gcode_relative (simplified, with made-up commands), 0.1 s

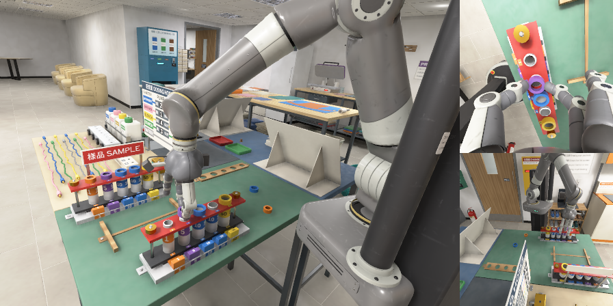R 285 445 954, 0 0 -100, 100 5 0, 29, tips 0 -27 175, 30 100 174, 0 25 177, -30 94 176. Base. Camera -275 549 1347, 86 -35 -37, -35 -94 8

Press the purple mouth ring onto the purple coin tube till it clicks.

G91 G1 X-0.1 Y-0.6 Z-2.0 A0.0 B0.0 C0.0 S14.5
